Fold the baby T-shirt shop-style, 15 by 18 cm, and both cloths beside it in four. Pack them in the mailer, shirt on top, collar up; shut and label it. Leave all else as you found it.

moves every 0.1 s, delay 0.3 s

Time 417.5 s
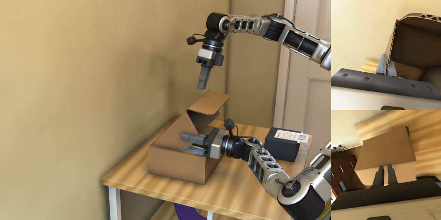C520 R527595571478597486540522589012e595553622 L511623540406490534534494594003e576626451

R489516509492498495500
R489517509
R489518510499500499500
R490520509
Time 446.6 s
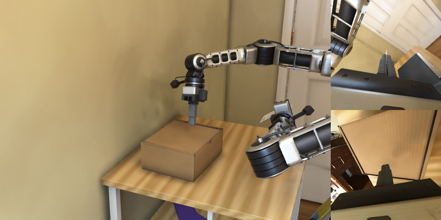C520 R521629573494594466539534585000e590576622 L606618585536502593531594485000e560608468

L500500500
L499500500
R500498499 L495500501500498501500
R499496498501500500500 L490500502500495502500
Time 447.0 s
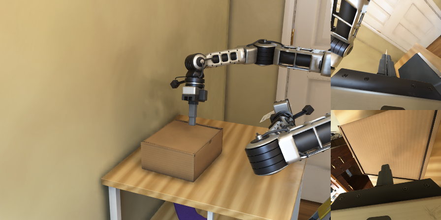C520 R521629573494594466539534585000e590576622 L606618585535503593531594485000e559606468

R498493498502500500500 L485500504500491504500e490471510
R498491498503501500500 L481501504500488505500e491470512
R498491498503501500500 L478501504500488505500e494476509
R498491497503500499500 L478501503501488505500e496482508
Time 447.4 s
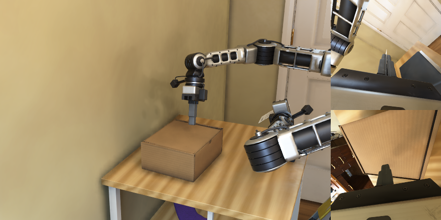C520 R521628573494594466539534586000e590575622 L604617586532503595530594487000e558603469

R497492497504501499500 L477501502501488505500
R497493497504501500500 L478501502500488505500
R498494497503501500500 L479501501500487505500
R498494498503501499500 L479501501500487505500
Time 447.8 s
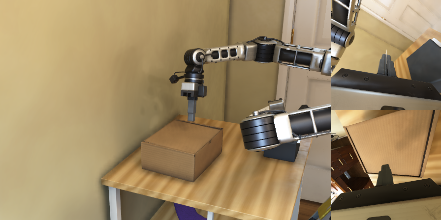C520 R520624572494595470540530587000e588572619 L595618587514504599525596492000e555593473

R498495498 L478501500499488504500
R498495497502500500500 L478501499499488503500e500494508
R497495497503501500500 L479501499499487503500
R498495496 L479501498499487503500
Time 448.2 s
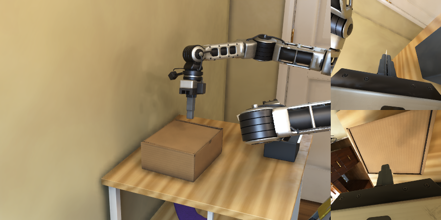C520 R519622571494597475542525587000e587570615 L585618588495504600519598497000e554590475

R498496496502501500500 L479501497499487502500
R498496498502501500500 L479501497499487502500
R498497497503501499500 L479501496498487502500
R497497497 L479502495498487502500e500500506
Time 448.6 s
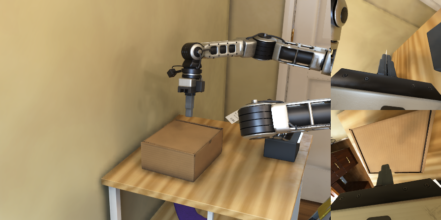C520 R518619569495598479543522588000e586568612 L576619587476505597515599499000e554588478

R497497497502501500500 L478502494499487503500e501501508
R498497497503501500500 L478502494499487503500
R498498497503501500500 L478502495499487502500
R498499497502501500500 L477501494499487502500
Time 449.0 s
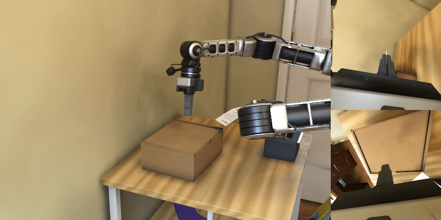C520 R517618568495598482544518588000e585567608 L566619586458506590512599499000e554589480

R498500498502501500500 L476501494499487502500
R498500496502500499500 L475502493499487502500e501502506
R498500496502500499500 L473502492499487501500
R498500496502501500500 L471502491499487501500
